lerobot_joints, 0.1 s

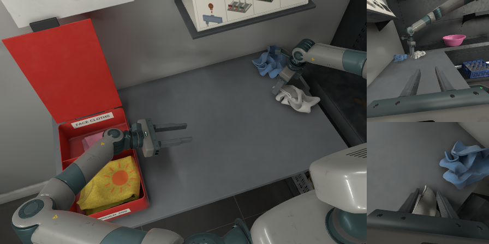R joints 74 41 -95 68 -96 60 -2, 743 -352 32, 17 9 -98, 51 -86 1, 58. L joints 66 57 -92 98 -23 43 -100, 559 143 186, 1 -95 -31, -100 -1 0, 49. Torso joints 744. Base. Camera 2 270 1126, 54 -12 -83, -30 -95 -6
{"right_j1.pos": 73.7, "right_j2.pos": 41.2, "right_j3.pos": -94.6, "right_j4.pos": 67.9, "right_j5.pos": -96.0, "right_j6.pos": 60.0, "right_j7.pos": -2.5, "right_grip.pos": 45, "left_j1.pos": 66.0, "left_j2.pos": 57.5, "left_j3.pos": -92.0, "left_j4.pos": 98.3, "left_j5.pos": -22.6, "left_j6.pos": 43.0, "left_j7.pos": -99.7, "left_grip.pos": 38, "t1.pos": 743.6, "forward.pos": 0.0, "left.pos": 0.0, "turn_left.pos": 0.0}

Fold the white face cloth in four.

{"right_j1.pos": 72.7, "right_j2.pos": 40.4, "right_j3.pos": -94.6, "right_j4.pos": 66.4, "right_j5.pos": -96.3, "right_j6.pos": 58.9, "right_j7.pos": -3.0, "right_grip.pos": 45, "left_j1.pos": 66.0, "left_j2.pos": 57.5, "left_j3.pos": -92.0, "left_j4.pos": 98.3, "left_j5.pos": -22.6, "left_j6.pos": 43.0, "left_j7.pos": -99.7, "left_grip.pos": 38, "t1.pos": 743.7, "forward.pos": 0.2, "left.pos": -0.1, "turn_left.pos": 0.0}
